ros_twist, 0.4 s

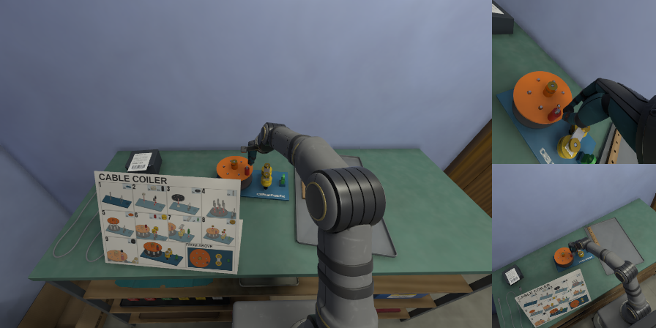R 601 130 161, -4 17 -98, 99 15 -1, 5, tips 13 27 104, 13 52 105, 6 37 54. Base. Camera 23 158 674, 74 -1 -68, -2 -100 0

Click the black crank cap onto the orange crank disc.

twist: {linear: {x: 0.001, y: 0.009, z: -0.010}, angular: {x: 0.02, y: -0.02, z: 0.03}}
gripper: {position: 0.000}
thumb: {thumb_x: 0.000, thumb_y: 0.003, thumb_z: 0.000}
index: {index_x: 0.000, index_y: 0.000, index_z: 0.000}
middle: {middle_x: 0.000, middle_y: 0.000, middle_z: 0.000}
cmd_vel: {linear: {x: 0.000, y: 0.000}, angular: {z: 0.000}}
